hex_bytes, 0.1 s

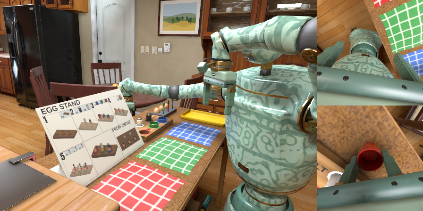R -170 436 1165, 0 100 0, -52 0 86, 50. L 203 189 681, 0 100 0, -37 0 93, 110. Base. Camera 1252, 1 28 96, 100 -4 0

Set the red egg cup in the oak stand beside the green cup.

7F880178B80080080092D800800800800800800000800800800
